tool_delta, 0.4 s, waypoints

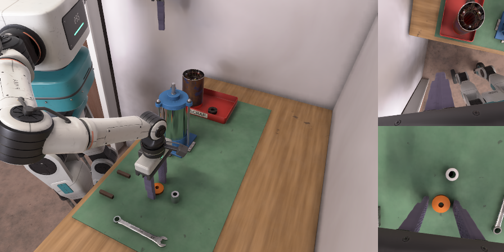R -84 719 534, 0 100 0, -44 0 -90, 57. L -104 435 1139, 0 100 0, -9 0 -100, 0. Base. Camera 737, 2 65 76, 100 -2 0

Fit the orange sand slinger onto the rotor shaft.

R500500500500500500444 L500500500 B500500500
